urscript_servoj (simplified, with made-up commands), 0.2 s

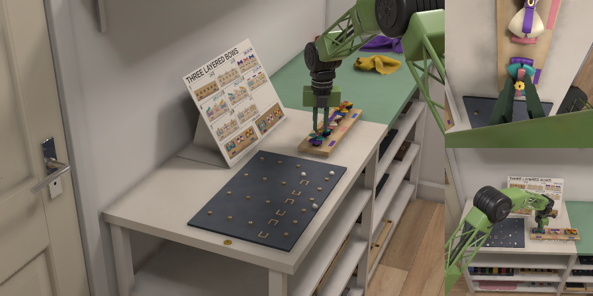R joints 24 49 77 1 55 25, 923 -384 58, -1 2 -100, -77 -64 0, 20. Torso joints 533. Base. Camera -187 1052 910, 66 -61 -45, -69 -72 -3
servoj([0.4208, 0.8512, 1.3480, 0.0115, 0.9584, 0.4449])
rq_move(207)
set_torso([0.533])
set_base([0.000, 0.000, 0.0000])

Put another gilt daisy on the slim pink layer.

servoj([0.4209, 0.8515, 1.3482, 0.0114, 0.9572, 0.4449])
rq_move(255)
set_base([0.000, 0.000, -0.0001])
